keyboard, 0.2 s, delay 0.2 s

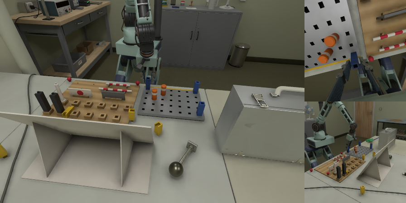R -11 450 752, 3 95 30, -99 0 11, 34. Base. Camera 533, 2 63 78, 100 -3 0

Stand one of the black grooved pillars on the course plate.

> a2 r20
